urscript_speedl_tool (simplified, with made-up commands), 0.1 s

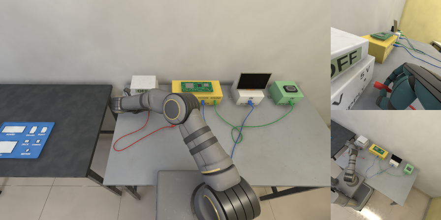R -80 675 507, 3 86 51, 100 0 -5, 2, tips 15 28 90, 15 47 91, 5 37 53. Base. Head 0 54. Camera 707, 0 81 59, 100 0 0

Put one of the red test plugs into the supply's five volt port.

speedl(in_tool([0.000, 0.000, 0.000, 0.00, 0.00, 0.00]), a=5)
rq_move(255)
set_thumb([-0.004, -0.014, 0.010])
set_index([-0.004, 0.009, 0.008])
set_middle([0.000, 0.000, 0.000])
set_base([0.000, 0.000, 0.00])
set_head([0.00, 0.00])
